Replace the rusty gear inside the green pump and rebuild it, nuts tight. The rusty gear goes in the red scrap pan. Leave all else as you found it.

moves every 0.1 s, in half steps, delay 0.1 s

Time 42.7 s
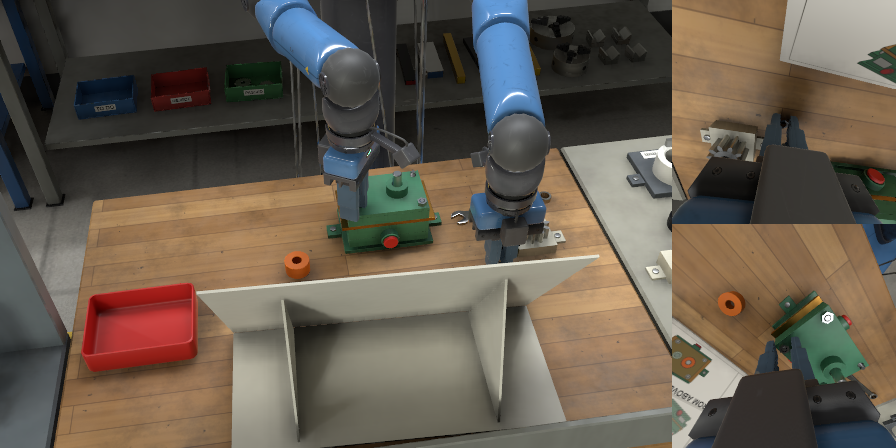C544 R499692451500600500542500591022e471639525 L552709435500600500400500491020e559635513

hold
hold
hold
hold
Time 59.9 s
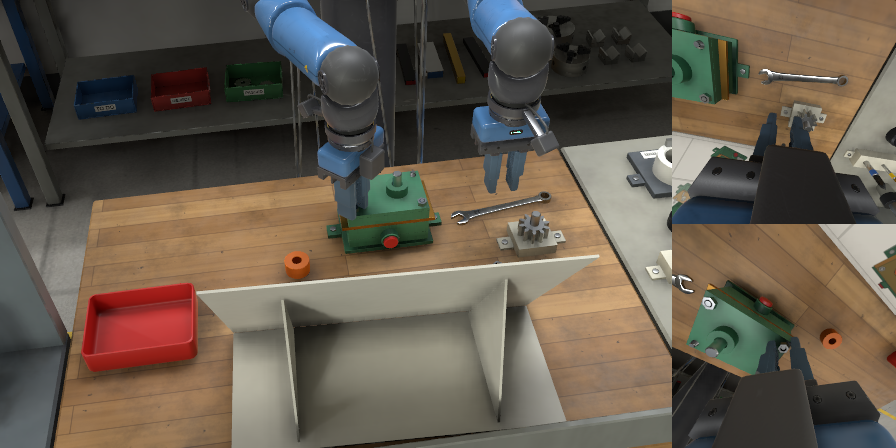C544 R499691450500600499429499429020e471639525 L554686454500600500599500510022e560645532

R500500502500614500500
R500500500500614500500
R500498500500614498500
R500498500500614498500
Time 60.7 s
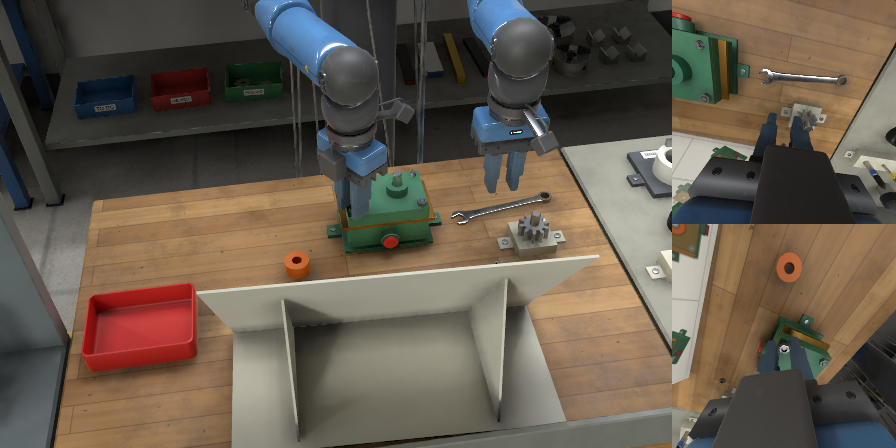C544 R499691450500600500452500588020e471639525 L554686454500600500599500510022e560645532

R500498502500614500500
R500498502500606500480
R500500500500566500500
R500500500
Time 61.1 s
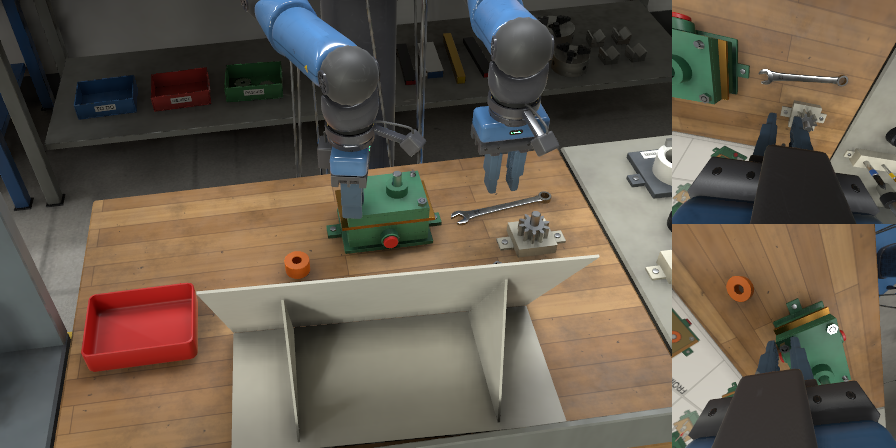C544 R499691451500600500524500597020e471639525 L554686454500600500599500510022e560645532

R500498500500504500500
hold
hold
hold
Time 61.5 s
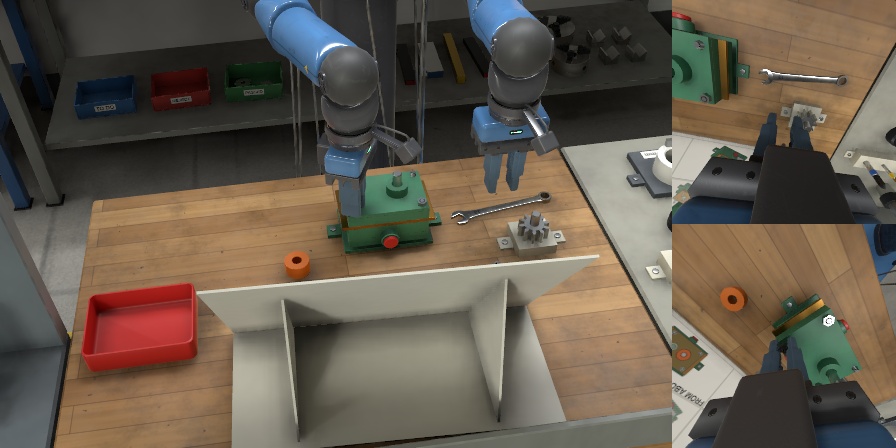C544 R499691451500600501534499594012e471639525 L554686454500600500599500510022e560645532

hold
R500500500498450500500
R500500500498402500500
R500498500500388500500
R500498500500388500500
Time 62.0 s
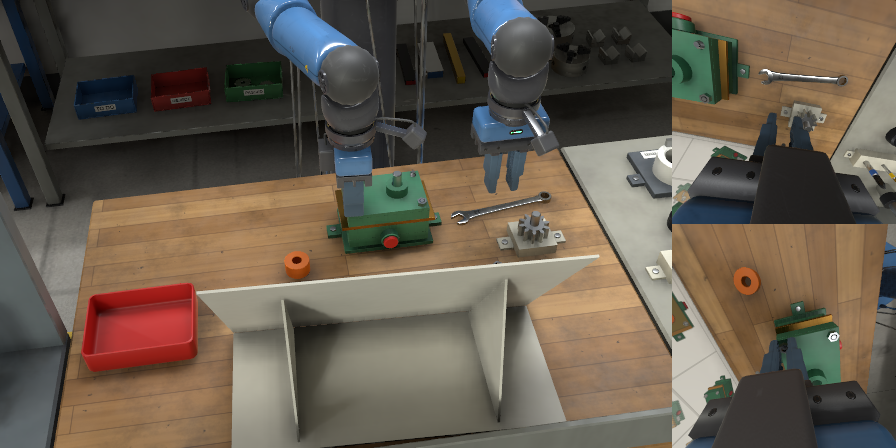C544 R499691451500600500476500597012e471639525 L554686454500600500599500510022e560645532

R500498500500386500500
R500498500500386500500
R500498500500386500500
R498498500500386500500
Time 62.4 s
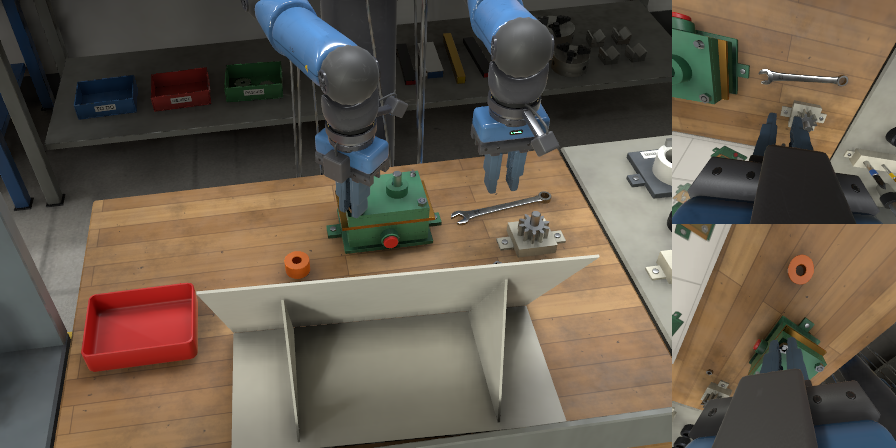C544 R499691450500600500410500544012e471639525 L554686454500600500599500510022e560645532

R498498500500386500500
R498498500500386500500
R498498500500386502500
R498498500500386502500
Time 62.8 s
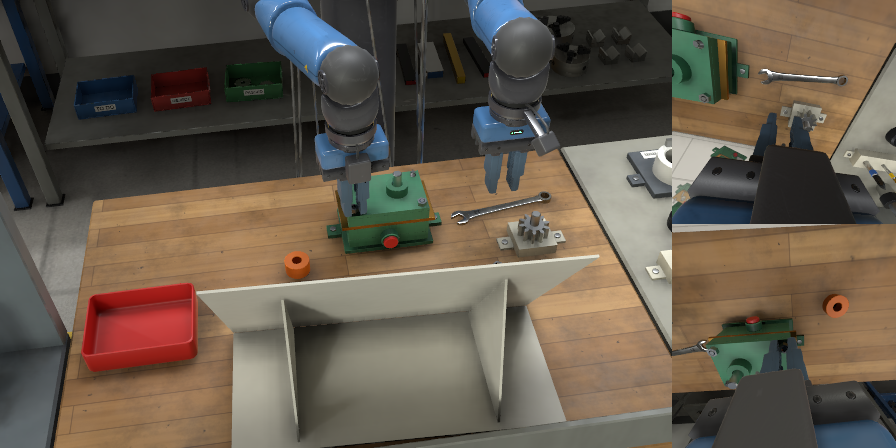C544 R499691450500600500409500459012e471639525 L554686454500600500599500511022e560645532

R498498500500386500500
R498498500500386500500
R498498500500386500500
R498498500500386500500
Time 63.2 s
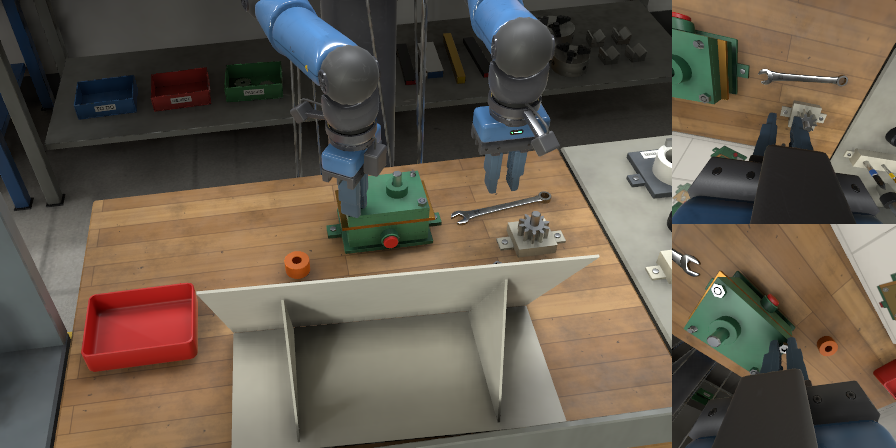C544 R499690451500600500472500404012e471639525 L554686454500600500599500511022e560645532

R498498500498388500500
R498498500498386500500
R498498500500386500500
R498498498500386500500
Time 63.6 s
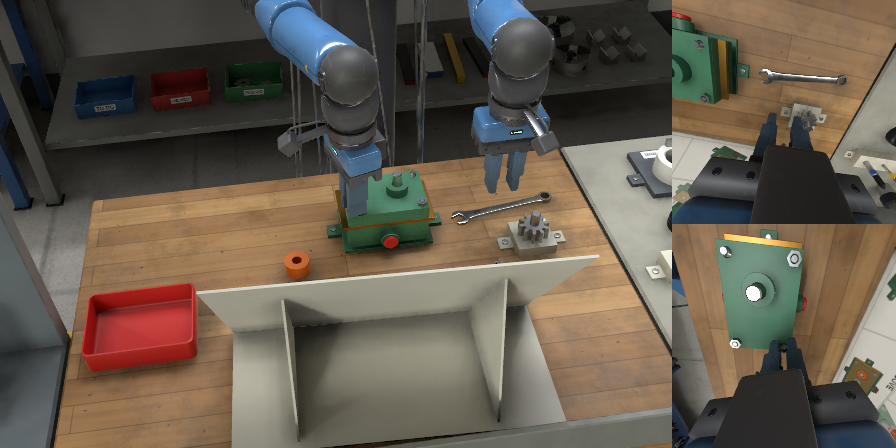C544 R499690451501600500555500417012e471639525 L554686454500600500599500510022e560645532

R498498498498386500500
R498498498498386500500
R498498498500386500500
R498498498500394500510
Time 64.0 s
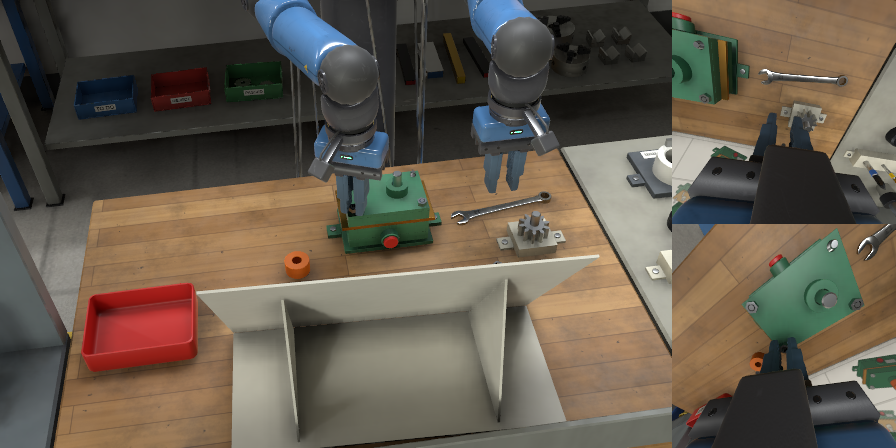C544 R499690451500600501598500478012e471639525 L554686454500600499599500510022e560645532

R498498498498434500508
hold
hold
R500500500500500500500
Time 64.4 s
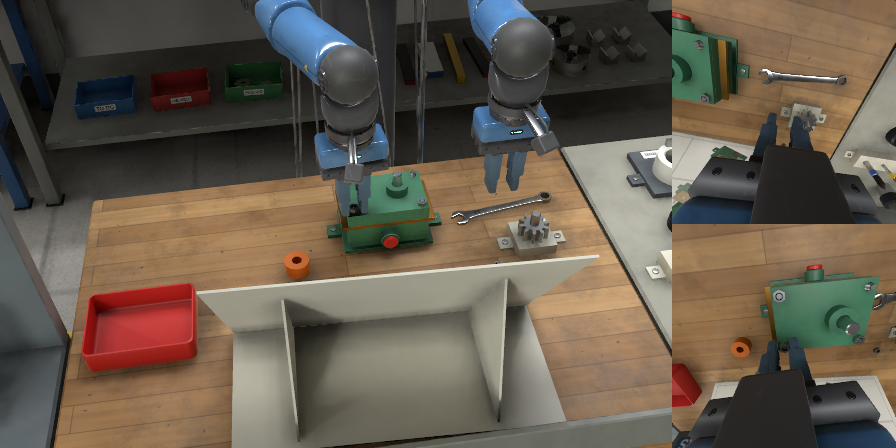C544 R499690450500600500598500518022e471639525 L554686454500600500599500510022e560645532

hold
R500500500500508500500
R500498500500548500500
R500498500500592500500
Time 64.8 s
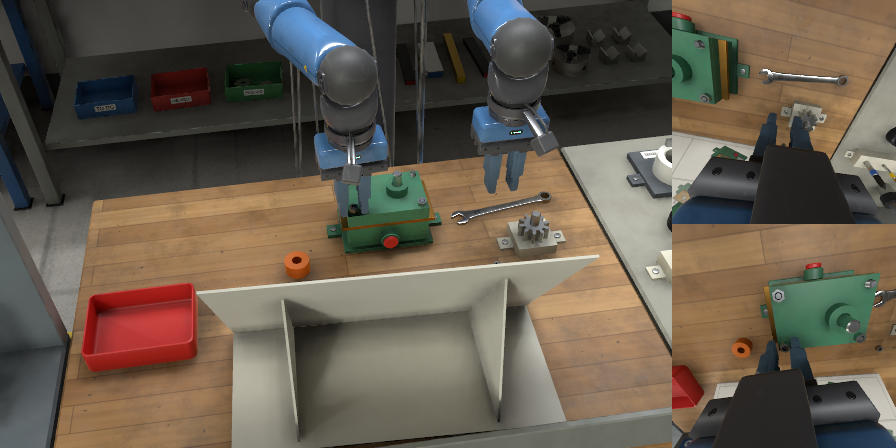C544 R499690450500600500600500503020e471639525 L554686454500600500599500510022e560645532

R500500502500610500500
R500500502500614500500
R500500500500614500500
R500500500500614500500
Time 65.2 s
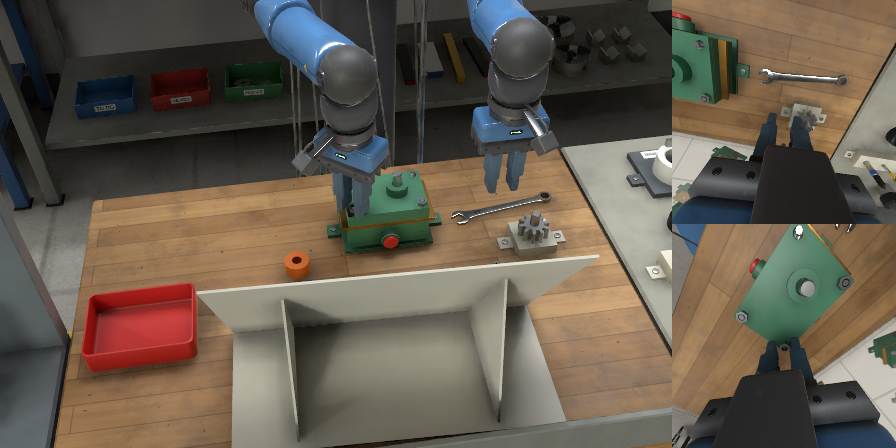C544 R499690450501600500568500426020e471639525 L554686454500600500599500510022e560645532

R500500500500614500500
R500500500500614500500
R500498502500614500500
R500498502500614500500
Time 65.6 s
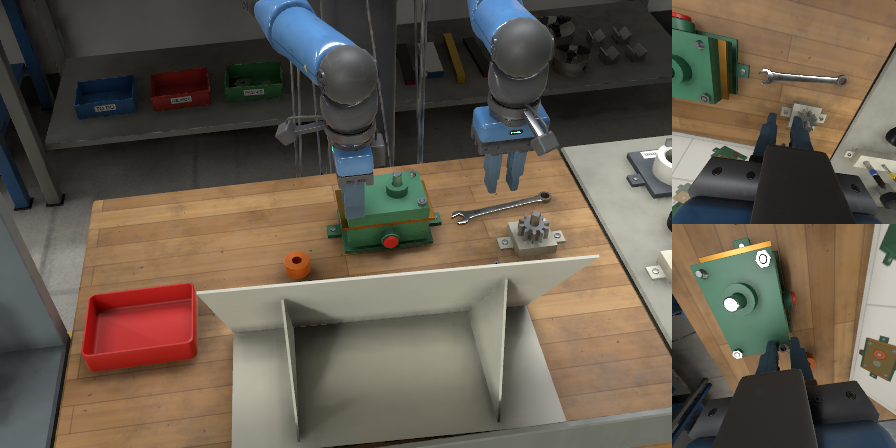C544 R499690450500600499487499401020e471640525 L554686454500600500599500510022e560645532

R500500500500614500500
R500500500502614500500
R500500500502614500500
R500500500500614500500
